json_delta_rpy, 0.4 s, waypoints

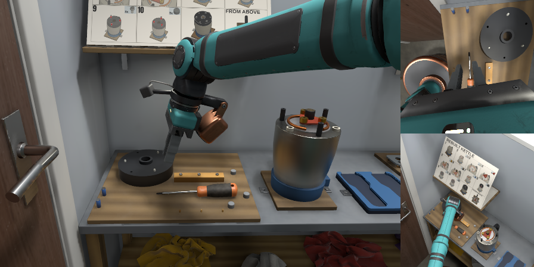R 336 396 131, -11 25 -96, 90 44 2, 24. Base. Camera -226 185 451, 89 22 -41, 25 -97 3

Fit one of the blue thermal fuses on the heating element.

{"arm": {"position": {"x": -39.1, "y": 146.1, "z": -64.9}, "rotation": {"roll": 7.5, "pitch": 4.5, "yaw": -15.0}}}
